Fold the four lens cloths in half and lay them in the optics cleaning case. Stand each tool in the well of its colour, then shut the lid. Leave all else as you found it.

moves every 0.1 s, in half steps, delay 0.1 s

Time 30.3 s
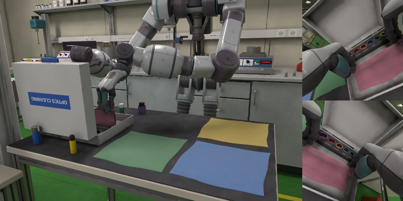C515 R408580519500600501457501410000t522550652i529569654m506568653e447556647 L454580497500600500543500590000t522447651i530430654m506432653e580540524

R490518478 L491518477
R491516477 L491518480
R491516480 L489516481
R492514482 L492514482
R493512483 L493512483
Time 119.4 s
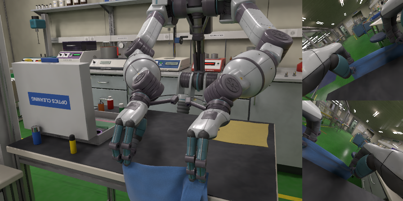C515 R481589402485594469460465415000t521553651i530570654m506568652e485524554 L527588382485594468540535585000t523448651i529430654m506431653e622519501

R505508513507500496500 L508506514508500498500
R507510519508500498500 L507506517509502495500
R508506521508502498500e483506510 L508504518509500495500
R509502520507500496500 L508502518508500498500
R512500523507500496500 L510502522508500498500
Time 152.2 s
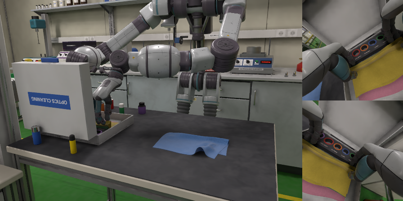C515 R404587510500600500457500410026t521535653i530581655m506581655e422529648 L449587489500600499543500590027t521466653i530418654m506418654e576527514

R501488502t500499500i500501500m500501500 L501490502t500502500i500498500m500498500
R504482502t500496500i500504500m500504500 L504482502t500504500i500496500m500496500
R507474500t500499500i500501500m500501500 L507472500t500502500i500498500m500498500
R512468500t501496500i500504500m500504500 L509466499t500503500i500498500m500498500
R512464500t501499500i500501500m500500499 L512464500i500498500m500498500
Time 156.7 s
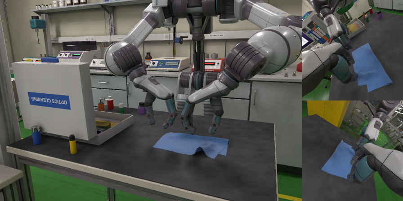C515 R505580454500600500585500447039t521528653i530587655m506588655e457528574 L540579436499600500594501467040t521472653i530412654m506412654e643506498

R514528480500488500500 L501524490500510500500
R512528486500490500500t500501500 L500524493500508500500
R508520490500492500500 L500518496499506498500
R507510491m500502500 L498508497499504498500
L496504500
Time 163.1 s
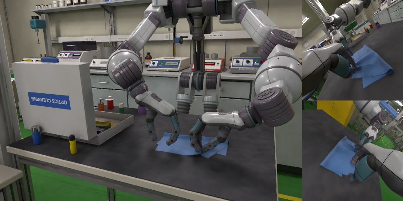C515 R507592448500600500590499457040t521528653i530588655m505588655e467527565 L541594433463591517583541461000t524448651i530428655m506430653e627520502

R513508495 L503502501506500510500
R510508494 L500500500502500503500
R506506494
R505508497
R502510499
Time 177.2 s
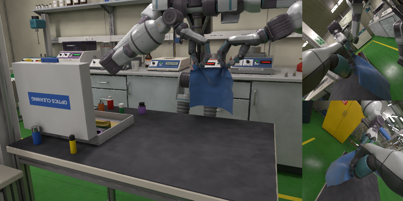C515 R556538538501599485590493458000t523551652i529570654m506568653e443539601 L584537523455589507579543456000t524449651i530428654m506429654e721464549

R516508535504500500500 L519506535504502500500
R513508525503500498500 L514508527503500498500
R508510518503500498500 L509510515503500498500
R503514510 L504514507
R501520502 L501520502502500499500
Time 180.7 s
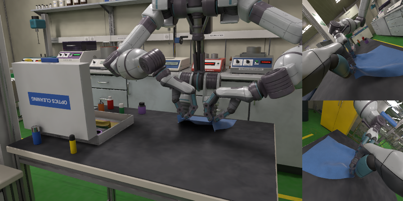C515 R531584486506600498590493458000t523551652i529570654m506568653e450540594 L559583471460590519581544462000t524449651i530428654m506429654e679516521

R477518453 L478518455e450516478
R478520455 L479520457e452514477
R479518457 L479518457
R480516458 L480516458
R482512457 L479512457
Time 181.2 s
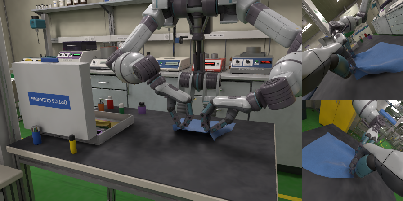C515 R526590474507600498590493457000t523551652i529570654m506568653e455539587 L553589459460590519581544462000t524449651i530428654m506429654e665521515

R480512458 L479512457
R479514457 L479514457
R478514455 L481512456
R483512459 L481512460e446498476
R484510465 L484512465e450494478
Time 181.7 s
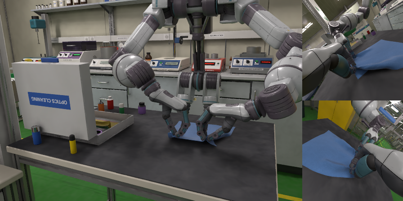C515 R520593462506600498590493458000t523551652i529570654m506568653e460536579 L548592447460590519581544462000t524449651i530428654m506429654e651523510

R487504475 L487506475e463498485
R491504485 L493502483e475500489
R496504493 L496504493499500498500e487500494
hold
hold
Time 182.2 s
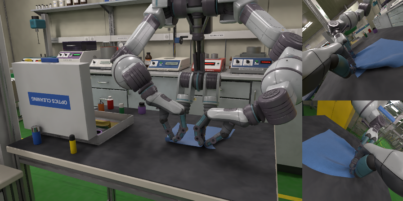C515 R518595457506600497590493457000t523551652i529570654m506568653e464534574 L545594442461590519581544462000t524449651i530428654m506429654e642522507

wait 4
R499502498
hold
hold
hold
Lt500484493i499515494m500507497
Lt499493498i499510497m500504499
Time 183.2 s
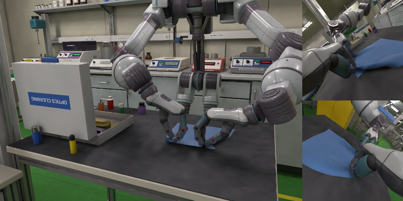C515 R518595457506600497590493457000t523551652i529570654m506568653e464534574 L546594442461590518581543462000t524449651i530428654m506430654e642522507

Lt498505501i499500499m500498500
L501498502t498509502i500497500m500496500
Lt498510502m500496500
Rm500495498 Lt499507501i500497501
Lt500504500i500497500m500497500
L500498500t500503500i500497500m500497500
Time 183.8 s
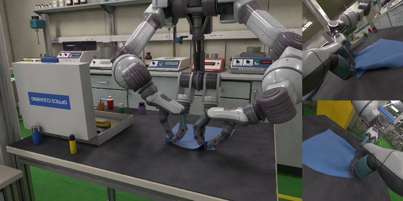C515 R518595457506600497590493457000t523551652i529570654m506568653e464534574 L546593442461590518582543462013t521459653i530426655m506425654e642522507

L500496500
Lt500504500i500496500m500496500
L501496502
L502496503
L503496505
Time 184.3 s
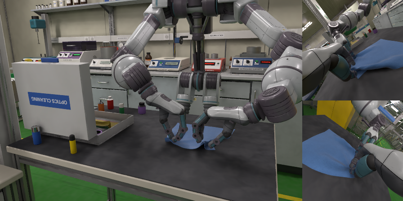C515 R518595457506600497590493457000t523551652i529570654m506568653e464534574 L546592443461590518582543462023t521464653i530420654m506420654e643522507

L504500507
L504502507
L502502508
L502504508
L504504507
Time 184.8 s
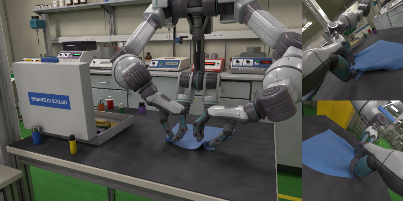C515 R518595457506600497590493457000t523551652i529570654m506568653e464534574 L547593444461590518582543462024t521464653i530420654m506420654e645522508

L502506503
L500508500
L500510500
L500508500
L500508500
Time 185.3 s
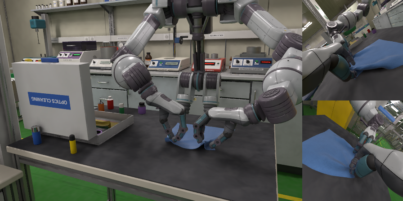C515 R518595457506600497590493457000t523551652i529570654m506568653e464534574 L547594445461590518582543462023t521463653i530420654m506420654e646523508

hold
R500500500 Lt500502501
Lt500503501
hold
Lt500504501
L500504500501500502500
L501504497t500505501
L503504494
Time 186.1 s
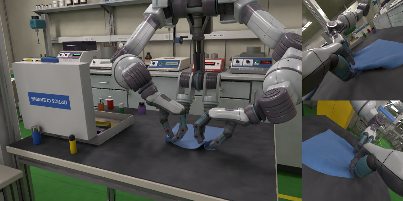C515 R518595457506600497590493457000t523551652i529570654m506568653e464534574 L547594445461590518582543462022t521462653i530420654m506420654e645523508

L505504492t500506501
L507504491
L509504488t499507501
L510502485
L510502485t498508501
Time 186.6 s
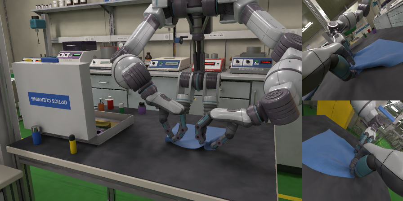C515 R518595457506600497590493457000t523551652i529570654m506568653e464534574 L549594443460590519581544462021t523462653i530420654m506420654e644523508

R499502498 L510504485t497508501
L510504485
R500502500 L511504487
R502502499 L511504487
L511506487
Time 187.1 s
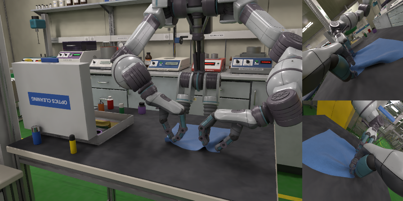C515 R517595457506600497590493457000t523551652i529570654m506568653e464534574 L551594439460590519581544462024t522464653i530420654m506420654e642522507

R500504500 L508506486
R500506500 L507504489t498506501
R499508498 L507504491t499499500i500502500m500501500
R501510497 L505504492t500495499i500504499m500502500
R500510500 Lt499502500i500499500m500500501
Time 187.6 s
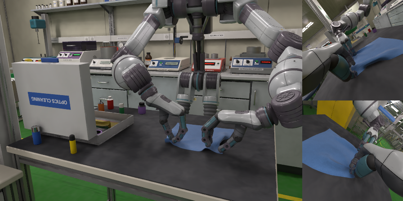C515 R517596457506600497590493457000t523551652i529570654m506568653e464534574 L553594437460590519581544462022t522463653i530420654m506420654e640522506

R500508500 L501502497t499504501m500499500
R498504501t501518492i500485494 Lt498506502m500499500
Rt500510497i500490497m500498500 Lt498506502
R498504501t499497500i500499499m500504501
R498504501t498492501i500503500m500505501 Lt498506501
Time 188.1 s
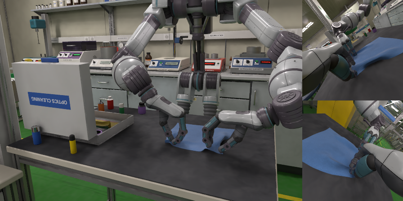C515 R517597457506600497590493457000t523551652i530570654m506568653e465534574 L553594436460590518581544462022t522462653i530420654m506420654e639521506

R496504500t498491502i500504501m500505501
R494502501t499490502i500506501m500505501 Lt498507501
R492502502t499489502
R492502502t499488501i500504500m500504500
R492504502t500490501i500502500m500501500 Lt498508501
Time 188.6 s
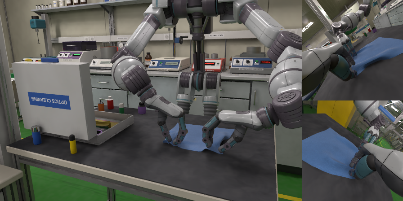C515 R517597457506600497590493457011t521544653i530575655m505575655e464535574 L553594436460590518581544462022t522462653i530420654m506420654e639521506

R490504503t500488501i500504500m500504500
R490504503t500490501m500503500 Lt498508501
R492504502t500488501i500505500m500505500 Lt498509501
R492504502i500503500
R492506502t500489501i500505500m500505500 Lt498509501
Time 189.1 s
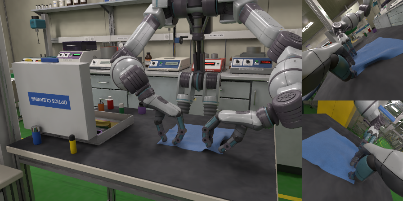C515 R515597458506600497590493457026t521534653i530580655m505580654e463535575 L553594437460590518581544462023t522463653i530420654m506420654e639521506

R492506502i500503500
Rt500488501i500504500m500505500 Lt498509501
Rt501489501i500503500 Lt498509502
hold
Lt498509502
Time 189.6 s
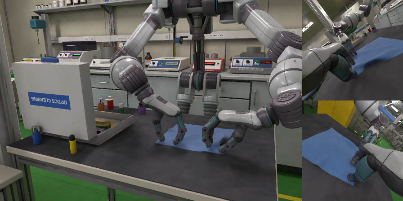C515 R514597459506600497590493457039t521528653i530586655m505587655e462535576 L553594437460590518581544462024t521464653i530420654m506420654e639521506

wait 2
Rt500494501 Lt498510501
hold
Rt500495501
hold
L502506496
Rt500496501 L501506495
L499506491
L498506489t498510502
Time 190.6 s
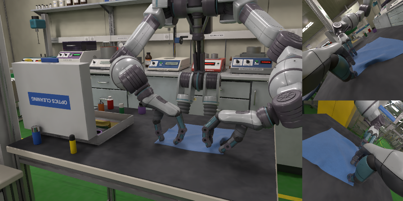C515 R514597459506600497590494457040t521527654i530587655m505588655e462535576 L553594436460590519581544462024t522464653i530420654m506420654e639521505

L497506488
Rt501497500 L496506486
L497506488t495509501
L498508489t494509501
R497504499i500501500 L499506491t493510501i500499500m500499500
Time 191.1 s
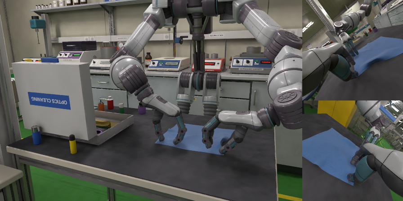C515 R514597459506600497590494457040t521528653i530587655m505588655e462535576 L552594434460590519581544462025t525465654i530420654m506420654e635521504

R497498499500502500500 L499498494499498498500t492510500e507492496
R497488499500504500500t500496500i500501500m500501500 L501490497498496497500t492511500i500498500m500498500
R498476501500508500500 L503482498497494495500i500499500
R499468503500510500500t500499500i500501500m500501500 L504476502497492495500t499503500i500498500m500498500
R499470505501510502500t500502500 L505474504496490493500t503495500
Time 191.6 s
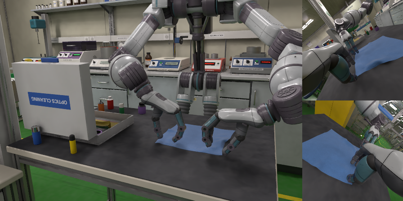C515 R513594459505600497588494454044t522524653i530588655m505588655e460534577 L552591432463591516584541464037t517475654i530418654m506418654e639519504

R499476505501512502500i500501500m500502500 L503478505496488493500t504494499i500498500m500498500
R499482505500514500500i500501500 L501482506499486494500t504495499m500498500
R498486508502518499500t499500500i500502500 L503488510499482494500t502499500i500497500m500497500
R497484511503522501500e476500521 L505488513498478492500
R496482514501526502500t500498500m500501500 L507486517499472491500t500503500i500497500m500497500e568480518
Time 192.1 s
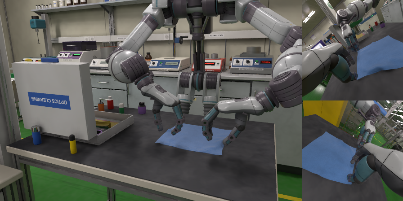C515 R513588460504600497582495444044t522526653i530590655m505590655e456534581 L553586434467594510590534474034t521469653i530415654m506415654e652516506

R498482515501530502500i500501500 L509486520499470491500e571474518
R497486518500534500500i500501500m500502500 L510486522499468491500i500498500m500498500
R498490520500536500500i500501500 L510490524499464491500t501502500i500498500m500498500
R498488520501536502500t500498500i500502500 L509488523499462491500t501503500i500497500m500497500
R500486519501536502500 L510488524499462491500
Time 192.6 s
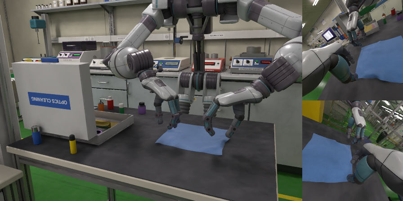C515 R512583465502600497560497420048t521524653i530592655m505592655e450537588 L556582439476597499597524504041t521473653i530411654m505411654e671510511

R501492521502536499500t500498500m501502500 L510492524502464492500t500503500i500498500m500498500
R501496521502536499500 L510494524502464492500i500498500m500498500
R500494516501536502500t500499500i500501500m500502500 L509496523502466492500t500503500i500497500m500497500e529458502
R504494514501534502500t500499500 L508496521503468494500e523468503
R506500515500532500500 L508500521504468495500
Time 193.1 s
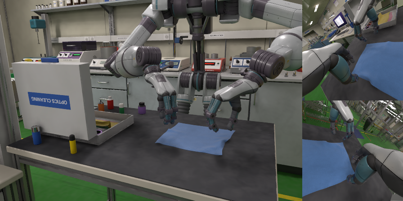C515 R512580470501600498530498405052t521522653i530594655m506595655e451542595 L559580445486599494592515536049t521477653i530407654m505407655e682498513

R507504517500530500500 L507502519502470496500
R507508517501530502500 L505506520504470495500
R509512515501532502500 L505510520504468495500
R512516516501532502500 L503516521504466495500
R511520519501532502500 L503520521504466495500
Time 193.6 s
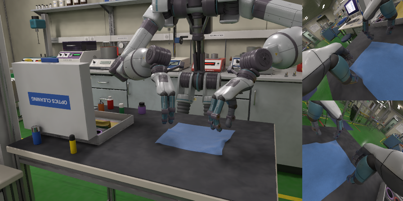C515 R514582474501600499501499400053t521522653i530594655m506595655e456549599 L561582450492600494578510562051t521478653i530406654m505406655e685499516

R511520519501532502500 L503520521504468495500t500501500i500499500m500499500
R511522519500532500500e531522509 L503520521504468495500
R510524517500530500500 L502520520504470495500
R509524515501526502500 L501520521504472495500
R511524514503524501500 L501522518504476495500e488518500
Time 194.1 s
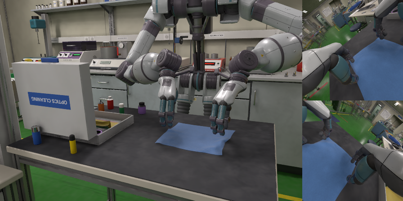C515 R516587479501600498472499404053t521522653i530594655m506595655e465555602 L562587456497600497557504582053t521478653i530406654m505405655e684507519

R507518512501520502500 L501518513502480496500
R505514509501516502500 L502512511501484497500
R504510507500510500500 L499510510502488499500
R502504503500506500500 L499506505502494499500
R501502502
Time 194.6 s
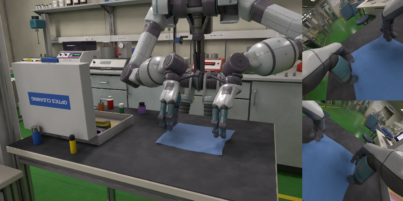C515 R518591482500600499458499409053t521522653i530594655m506595655e471560604 L562590459499600499543502590053t521478653i530405654m505405655e682511520

hold
hold
hold
R501508502 L499506498
R501514502 L496514498
R502520503 L494520497
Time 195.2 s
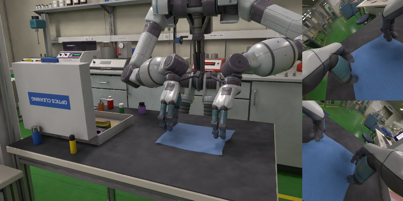C515 R518592482500600499457499410053t521522653i530594655m506595655e472560604 L562592459500600499543501590053t521478653i530405654m505405655e681512520

R502520503 L494520497
R502518503 L496516498
R498514501 L497514499
R500510500 L497510499
R500510500 L500510500
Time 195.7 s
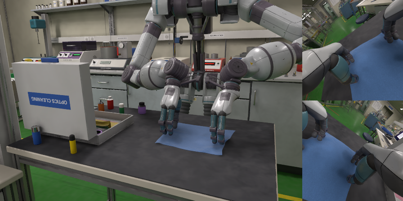C515 R518597482500600499457499410053t521522653i530594655m506595655e473561606 L561596459500600499543501590053t521478653i530405654m505405655e679514520

R500508500 L500506500
R500506500 L500506500
L500508500
hold
hold
Rt500501500i500499500m500499500 Lt500499500
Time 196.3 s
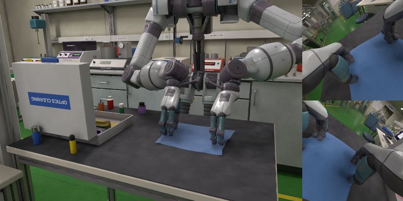C515 R518597483500600500457500410053t521522653i530594655m506595655e473561606 L561597459500600499543501590053t521478653i530405654m505405654e678515520

Rt501506499i500496499m500498499 L500506500t501494500i499504500m501502500
Rt501510499i500494499m500496499 Lt501489499i499507499m501504499
Rt501511499i500494499 Lt501485498i500509499m500505499
Rt502517497i500492499m500494499 Lt502479496i500511498m500508498
Rt502519497i499491499m500494499 Lm500506499
Rt502518496i499489498m500492499 Lt502484497i500508499m500506499
